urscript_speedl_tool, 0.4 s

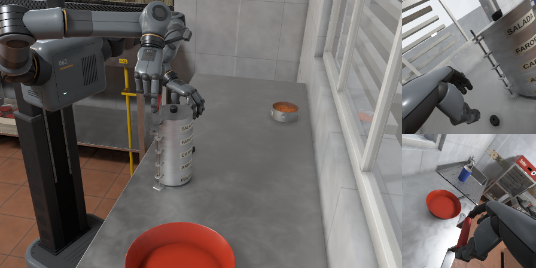R -110 425 969, 1 100 0, -14 0 -99, 45, tips 18 6 124, 27 88 125, 6 45 64, -14 43 56. L -26 617 1286, 26 94 -23, -78 34 53, 47, tips 17 -15 124, 26 -78 125, 6 -79 125, -15 -79 121. Base. Camera 764, 2 47 88, 100 -3 0

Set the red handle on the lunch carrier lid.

speedl(in_tool([0.026, -0.195, -0.007, 0.00, 0.00, 0.93]), a=5) # right
rq_move(176) # right
set_thumb([0.000, 0.000, 0.000]) # right
set_index([0.000, 0.000, 0.000]) # right
set_middle([0.000, 0.000, 0.000]) # right
set_ring([0.000, 0.000, 0.000]) # right
speedl(in_tool([0.001, -0.001, 0.000, 0.00, 0.00, 0.00]), a=5) # left
rq_move(130) # left
set_thumb([0.000, 0.000, 0.000]) # left
set_index([0.000, 0.000, 0.000]) # left
set_middle([0.000, 0.000, 0.000]) # left
set_ring([0.000, 0.000, 0.000]) # left
set_base([0.000, 0.000, 0.000])
